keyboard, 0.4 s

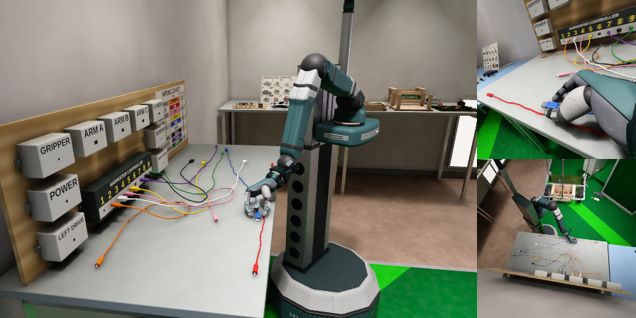R 55 478 918, -2 56 -83, -100 0 2, 10, tips 17 29 124, 16 65 125, 7 44 74. Base. Camera 491, 0 31 95, 100 1 0

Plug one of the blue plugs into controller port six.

> f1 x7 thumb 0 5 0 index 0 -5 0
